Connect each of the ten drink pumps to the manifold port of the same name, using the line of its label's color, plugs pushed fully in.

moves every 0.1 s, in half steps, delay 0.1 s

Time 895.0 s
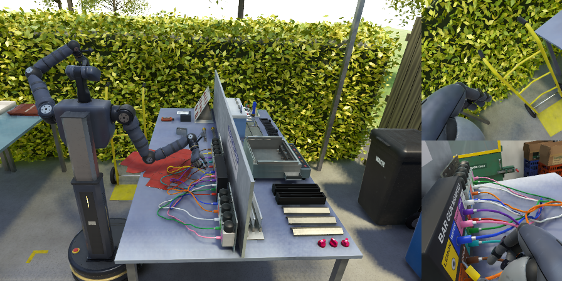C527 R501742630565572475465500406011t515528624i515565625m506544575r490540566l478539560e405738648 L275624753500600500507500400096t515512623i521394624m504394625r487393622l472396602e218616690

R516524499497534493500
R517524497497530493500
R515520496497522493500
R508510499498512498500e515490517
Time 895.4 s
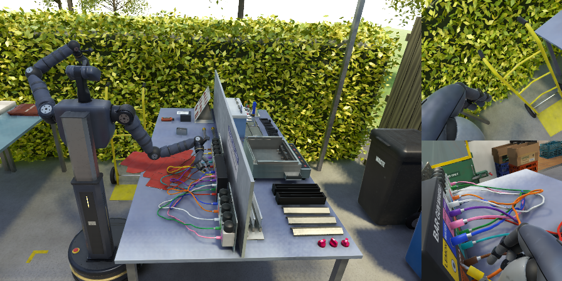C527 R504747629561568460445500416011t515528624i515565625m506544575r490540566l478539560e412734655 L275624753500600500507500400096t515512623i521394624m504394625r487393622l472396602e218616690

Re504496513
hold
hold
R503504496495500495500
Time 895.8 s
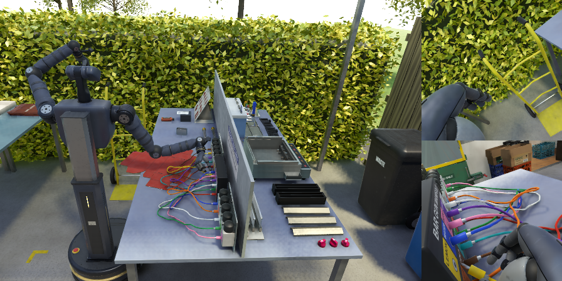C527 R505748629560567456441500420011t515528624i515565625m506544575r490540566l478539560e414733657 L275624753500600500507500400096t515512623i521394624m504394625r487393622l472396602e218616690

R505508495492504488500
R505512495488506486500
R507512495487506483500
R507514495490504486500
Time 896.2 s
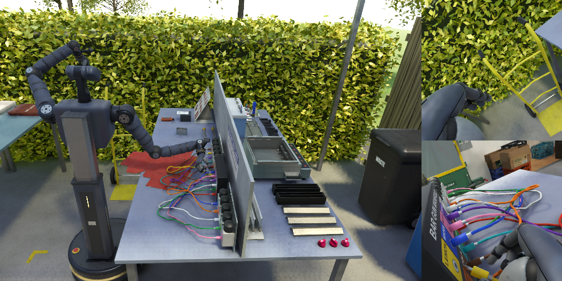C527 R506750628564558450438500421011t515528624i515565625m506544575r490540566l478539560e414733657 L275624753500600500507500400096t515512623i521394624m504394625r487393622l472396602e218616690

R507512493493502493500
R507514493497500495500
R505514495499500496500
R503508496498500498500
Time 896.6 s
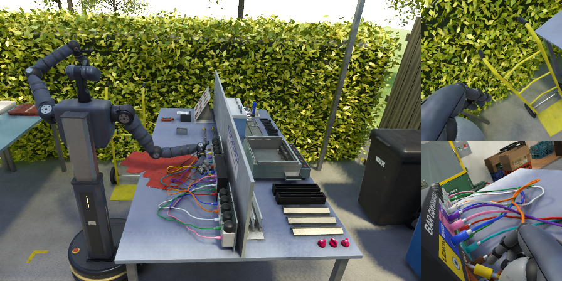C527 R507753626566552446437500422011t515528624i515565625m506544575r490540566l478539560e415733656 L275624753500600500507500400096t515512623i521394624m504394625r487393622l472396602e218616690

hold
R500500500
hold
Rt500504500i500497500
Rt500505500i500496500
R498500502
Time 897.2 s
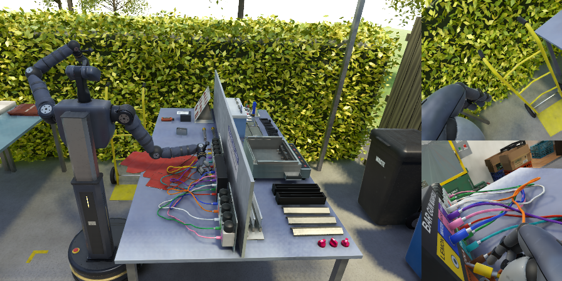C527 R508753626567551446437500422009t515530624i515564625m506544575r490540566l478539560e415733655 L275624753500600500507500400096t515512623i521394624m504394625r487393622l472396602e218616690

Rt500504500i500496500
Rt500504500i501496500
Rt500504500i501496500
Rt500506498i501494498m500500499
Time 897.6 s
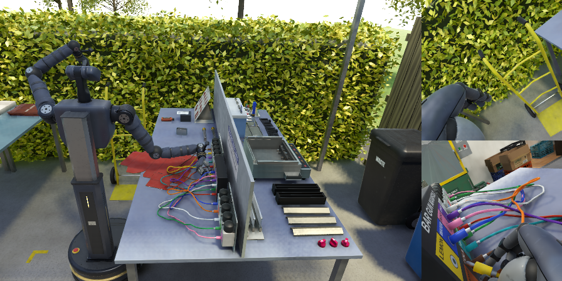C527 R507753626567551446437500422003t515533625i516560626m506543575r490540566l478539560e415733656 L275624753500600500507500400096t515512623i521394624m504394625r487393622l472396602e218616690

Rt502519493i503481492m500500497r500501498l501500498
Rt504530486i506470485r500500497
Rt504533484i506469483m500500497l501501497
Rt505533484i507468483m500500497r500500497l501500497
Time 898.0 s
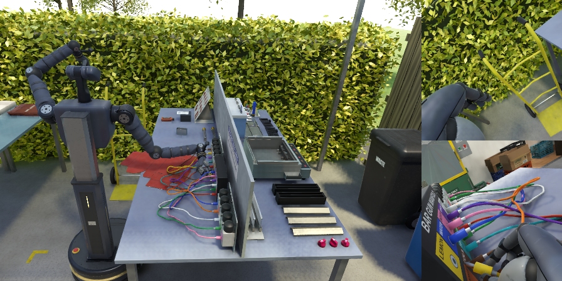C527 R507753626567551446437500422001t515535624i516558625m506544572r490540564l479539558e415733656 L275624753500600500507500400096t515512623i521394624m504394625r487393622l472396602e218616690

Rm500500497r500500497
Rm500500497l500500498
Rm500500497r500500497l500500498
hold
R498498500500498500500m500500497r499500497l500501498
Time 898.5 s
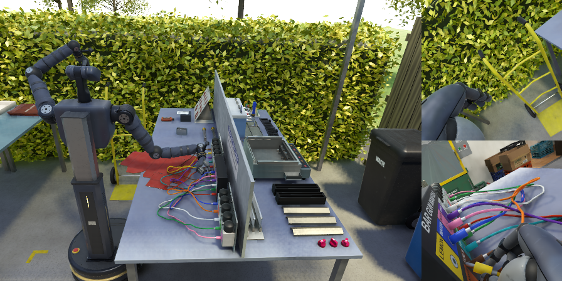C527 R508753626567551446437500422000t515536624i516558625m506544568r491540560l479539554e415733656 L275624753500600500507500400096t515512623i521394624m504394625r487393622l472396602e218616690

R490490500503492505500
R480482501507484509500m500500497r500501498l500501498
R476478500508476512500
R478476496507470516500m500501497l500501499
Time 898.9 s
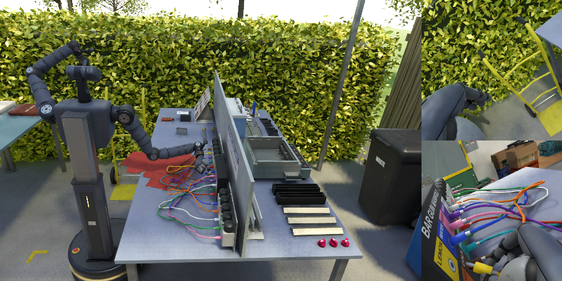C527 R505751627569556454444500417000t515536624i516558625m506544565r490540557l479540552e410735654 L275624753500600500507500400096t515512623i521394624m504394625r487393622l472396602e218616690

R485478493505468517500r499501499l500501499
R489480492505468515500
R491482492507470516500
R493482493507470517500r500502499e485506467
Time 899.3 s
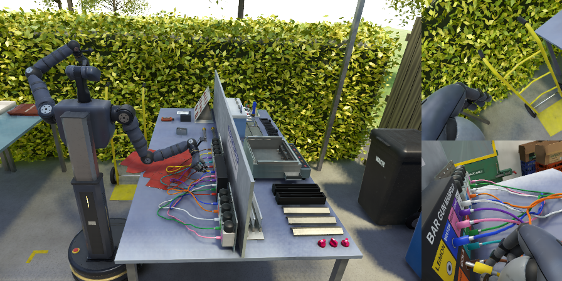C527 R502747626570566474466499406001t515536624i516558625m506545563r490541556l478541551e402739648 L275624753500600500507500400096t515512623i521394624m504394625r487393622l472396602e218616690

R495482493505468519500e490502464
R497480493503468517500e496500467
R501482494503468517500e502498468
R505484493503470517500
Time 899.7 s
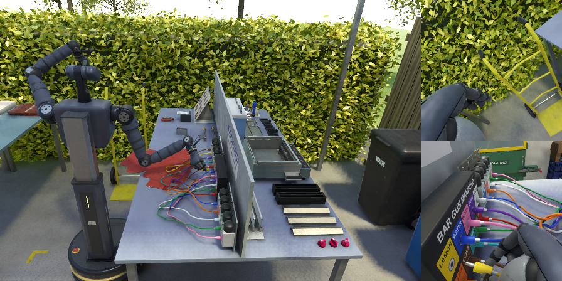C527 R501743626565575491487499401001t515536624i516558625m506545563r490543556l478541551e400740641 L275624753500600500507500400096t515512623i521394624m504394625r487393622l472396602e218616690

R507486495502474514500
R507490497500478512500
R504492499
hold
